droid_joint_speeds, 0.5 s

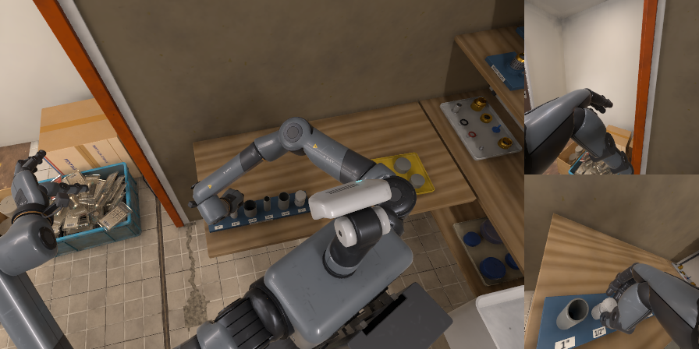R joints 91 13 -105 75 -104 89 -34, 483 24 86, 0 0 -100, 45 -89 0, 30, tips 17 23 123, 26 69 124, 6 70 124, -13 42 59. L joints 8 81 29 98 -88 56 -143, 566 372 571, 51 -53 -67, -86 -37 -36, 96, tips 17 13 122, 29 -106 123, 6 -107 125, -18 -107 121. Torso joints 747. Camera -19 228 1208, 42 -29 -86, -59 -80 -2

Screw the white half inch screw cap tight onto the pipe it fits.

[0.31, 0.45, -0.35, 0.85, -0.88, -1.18, -1.04, 0.68, 0.000, 0.000, 0.000, 0.001, 0.002, 0.000, 0.000, 0.000, 0.000, 0.000, -0.002, 0.010, 0.00, 0.00, 0.00, 0.00, 0.00, 0.00, 0.00, 0.00, 0.000, 0.000, 0.000, 0.000, 0.000, 0.000, 0.000, 0.000, 0.000, 0.000, 0.000, 0.000, 0.000]
